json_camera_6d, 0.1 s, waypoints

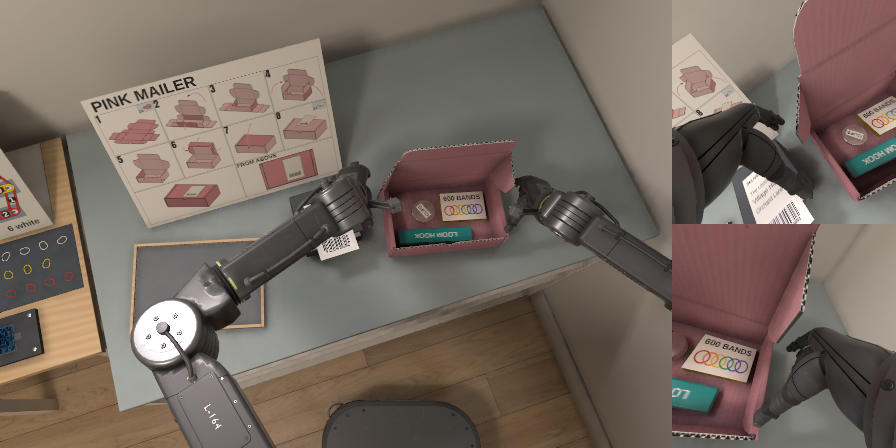R 344 -38 1080, -26 34 90, 21 -89 40, 62, tips 14 -12 103, 13 89 104, 5 37 62, -9 33 56, -18 33 50. L 56 -47 1003, 27 38 88, 9 90 -42, 81, tips 13 11 103, 20 -89 104, 5 -90 105, -9 -34 56, -18 -33 50. Base. Camera 1888, 0 -30 -95
{"right": {"position": [0.344, -0.038, 1.080], "rotation": [-0.941, -0.296, -0.162, 0.211, -0.891, 0.403], "gripper": 0.062, "thumb": [0.014, -0.012, 0.103], "index": [0.013, 0.089, 0.104], "middle": [0.005, 0.037, 0.062], "ring": [-0.009, 0.033, 0.056], "little": [-0.018, 0.033, 0.050]}, "left": {"position": [0.056, -0.047, 1.003], "rotation": [0.959, -0.191, -0.209, 0.089, 0.904, -0.418], "gripper": 0.081, "thumb": [0.013, 0.011, 0.103], "index": [0.020, -0.089, 0.104], "middle": [0.005, -0.090, 0.105], "ring": [-0.009, -0.034, 0.056], "little": [-0.018, -0.033, 0.050]}, "base": [0.000, 0.000, 0.000]}

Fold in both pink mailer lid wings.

{"right": {"position": [0.346, -0.036, 1.090], "rotation": [-0.944, -0.289, -0.156, 0.214, -0.902, 0.375], "gripper": 0.046, "thumb": [0.006, 0.013, 0.107], "index": [0.013, 0.089, 0.104], "middle": [0.005, 0.037, 0.062], "ring": [-0.008, 0.034, 0.056], "little": [-0.018, 0.032, 0.050]}, "left": {"position": [0.056, -0.049, 1.004], "rotation": [0.960, -0.190, -0.207, 0.088, 0.903, -0.420], "gripper": 0.080, "thumb": [0.013, 0.011, 0.103], "index": [0.020, -0.088, 0.104], "middle": [0.004, -0.089, 0.106], "ring": [-0.009, -0.034, 0.055], "little": [-0.018, -0.033, 0.050]}, "base": [0.000, 0.000, -0.001]}
